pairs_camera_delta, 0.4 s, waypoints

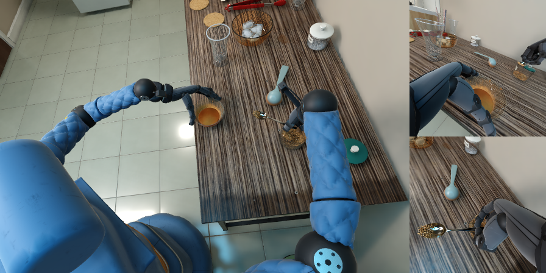R 261 -32 715, -29 46 84, 78 -40 49, 0, tips 16 37 107, 24 51 109, 6 44 69, -13 41 61. L 6 -97 825, 67 69 28, -64 73 -26, 96, tips 18 28 112, 29 -106 123, 6 -105 125, -17 -101 121. Camera 741, -13 -44 -89

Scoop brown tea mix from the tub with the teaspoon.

R: position x=-74 y=-15 z=+23 rotation rx=+0.3 ry=+0.8 rz=+2.8 thumb thumb_x=+1 thumb_y=+4 thumb_z=-1 index index_x=+0 index_y=-4 index_z=-2 middle middle_x=+0 middle_y=+0 middle_z=+0 ring ring_x=+0 ring_y=+0 ring_z=-1 | L: position x=+1 y=+2 z=+3 rotation rx=+0.1 ry=+0.0 rz=-0.1 thumb thumb_x=-2 thumb_y=-4 thumb_z=+2 index index_x=+1 index_y=+4 index_z=+2 middle middle_x=+0 middle_y=+0 middle_z=+0 ring ring_x=+0 ring_y=-1 ring_z=+0
